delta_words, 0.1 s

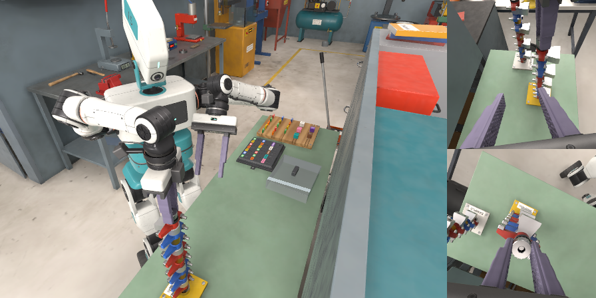R -135 519 451, 0 100 0, 17 0 99, 29. L -42 496 582, -12 77 -63, -98 1 19, 56. Base. Camera 917, 0 58 82, 100 0 0

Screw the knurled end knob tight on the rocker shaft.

R right 0 cw 6 open 18 L right 0 B500500500
